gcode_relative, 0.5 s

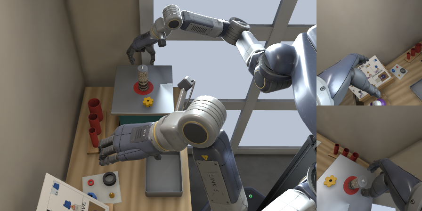R 525 -445 330, 0 0 -100, 99 -16 0, 63, tips 15 8 124, 23 86 126, 6 86 125, -10 40 66, -22 39 59. L 554 135 578, 9 -13 -99, -98 17 -11, 96, tips 15 12 123, 21 -106 124, 4 -106 125, -13 -107 122, -28 -104 102. Base. Camera 522 486 1163, -5 -64 -77, -100 6 1

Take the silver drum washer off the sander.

T1 G91 G1 X0.6 Y-0.8 Z-29.2 A0.0 B0.0 C0.0 S46.4
T1 M100 (thumb) 0.0 8.4 0.0
T1 M100 (index) 0.0 -7.0 0.0
T1 M100 (middle) -0.1 -10.3 0.0
